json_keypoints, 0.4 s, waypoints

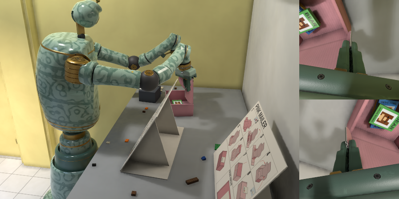R 627 -111 972, 19 8 -98, -48 88 -2, 3. L 651 137 972, 19 -14 -97, 64 77 2, 3. Base. Camera 229 -1429 1495, 13 91 -39, 99 -15 -1
{"right": {"points": [604.4, -120.4, 1089.7, 632.8, -120.7, 972.6, 622.0, -100.9, 972.0]}, "left": {"points": [629.1, 152.7, 1088.9, 658.6, 145.1, 972.3, 644.1, 127.9, 971.9]}, "base": [0.0, 0.0, 0.000]}

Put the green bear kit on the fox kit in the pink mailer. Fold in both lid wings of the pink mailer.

{"right": {"points": [570.2, -99.4, 1085.5, 602.3, -112.6, 970.0, 602.1, -88.0, 969.8]}, "left": {"points": [587.5, 110.3, 1083.0, 622.6, 114.1, 967.7, 617.4, 90.5, 967.8]}}
